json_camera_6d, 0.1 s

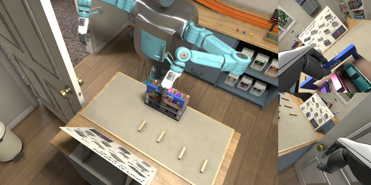R -307 -300 1203, -2 59 81, -21 79 -58, 10, tips 15 29 124, 15 65 125, 7 43 74. L 134 2 1069, -4 62 78, 51 -66 55, 6, tips 15 -35 124, 22 -55 125, 4 -56 125. Base. Camera 1910, 2 -59 -81
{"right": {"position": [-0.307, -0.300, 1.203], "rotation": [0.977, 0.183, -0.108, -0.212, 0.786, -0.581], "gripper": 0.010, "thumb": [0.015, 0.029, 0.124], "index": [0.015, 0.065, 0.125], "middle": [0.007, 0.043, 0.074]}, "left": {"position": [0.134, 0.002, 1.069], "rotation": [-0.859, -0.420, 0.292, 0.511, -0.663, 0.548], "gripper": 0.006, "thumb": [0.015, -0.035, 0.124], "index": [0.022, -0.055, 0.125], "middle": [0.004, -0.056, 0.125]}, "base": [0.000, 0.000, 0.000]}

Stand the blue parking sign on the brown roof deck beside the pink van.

{"right": {"position": [-0.307, -0.300, 1.203], "rotation": [0.977, 0.183, -0.108, -0.212, 0.787, -0.580], "gripper": 0.010, "thumb": [0.015, 0.029, 0.124], "index": [0.016, 0.064, 0.125], "middle": [0.006, 0.043, 0.074]}, "left": {"position": [0.134, 0.007, 1.077], "rotation": [-0.858, -0.422, 0.293, 0.513, -0.666, 0.542], "gripper": 0.000, "thumb": [0.019, -0.065, 0.111], "index": [0.019, -0.036, 0.116], "middle": [0.005, -0.046, 0.120]}, "base": [0.000, 0.000, 0.000]}
